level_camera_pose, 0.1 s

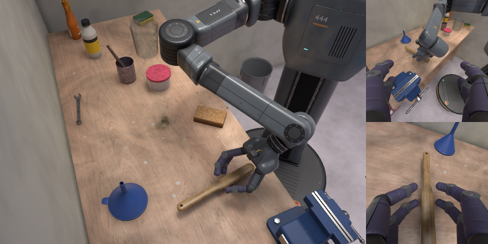R 125 811 446, -68 71 -20, -49 -24 84, 41, tips 22 -30 176, 22 30 176, -22 30 176, -22 -30 176. L 436 559 374, -73 58 37, 43 -2 90, 151, tips 22 88 176, 22 -88 176, -22 -88 176, -22 88 176. Camera 1747, -1 77 64, 100 2 0
R531703362432571480451476584041t500500500i500500500m500500500r500500500 L609640343427558537543498590151t500500500i500500500m500500500r500500500

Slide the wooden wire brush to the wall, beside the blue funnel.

R531704362432571480451477584033t500505500i500496500m500496500r500504500
